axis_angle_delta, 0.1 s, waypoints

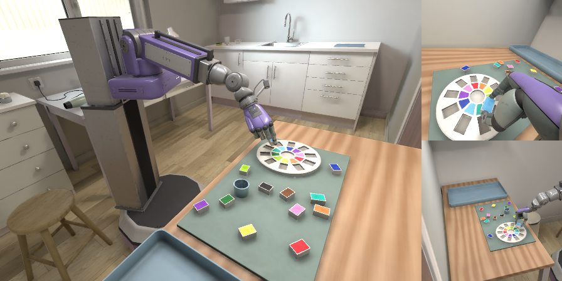R 627 -271 874, 40 15 -90, 33 -94 -1, 12, tips 16 24 122, 15 67 123, 7 33 70, -8 29 64, -17 31 56. Base. Camera 587 -959 1245, -22 85 -48, 97 22 -6

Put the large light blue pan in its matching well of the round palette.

position: 2.3 5.0 -2.4; rotation: 0.19 -0.35 0.92 1.6; gripper: 0.0; thumb: 0.0 1.2 -0.3; index: 0.2 -1.1 -0.2; middle: 0.0 0.0 0.0; ring: 0.0 0.0 -0.1; little: 0.2 -0.1 0.2
base: 0.0 0.0 0.0
